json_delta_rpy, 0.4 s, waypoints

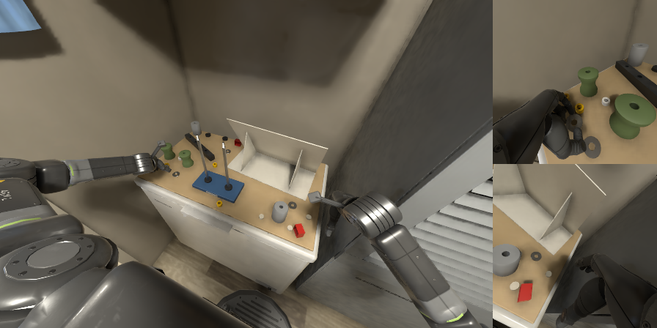R 417 -108 990, 0 0 -100, 100 0 0, 96, tips 15 -12 123, 21 106 124, 4 106 125, -13 107 122, -28 104 102. L 435 628 899, 45 -12 -89, -27 -96 0, 17, tips 17 -24 107, 18 -68 108, 6 -45 63, -10 -43 56, -22 -41 51. Base. Head 23 44. Camera 66 35 1480, 66 28 -70, 40 -92 0

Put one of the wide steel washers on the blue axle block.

{"right": {"position": {"x": 0.8, "y": 0.4, "z": -0.4}, "thumb": {"thumb_x": -0.1, "thumb_y": 0.1, "thumb_z": 0.0}, "ring": {"ring_x": 0.0, "ring_y": -0.1, "ring_z": 0.0}}, "left": {"position": {"x": 45.4, "y": -11.7, "z": 59.1}, "rotation": {"roll": -3.0, "pitch": 2.6, "yaw": -16.6}, "grip": 0.02, "thumb": {"thumb_x": -0.3, "thumb_y": -7.6, "thumb_z": -3.4}, "index": {"index_x": 1.5, "index_y": 10.1, "index_z": -4.2}, "middle": {"middle_x": 0.0, "middle_y": 0.3, "middle_z": 0.3}, "ring": {"ring_x": -0.1, "ring_y": -0.4, "ring_z": -0.2}, "little": {"little_x": 0.4, "little_y": -0.1, "little_z": -0.1}}}
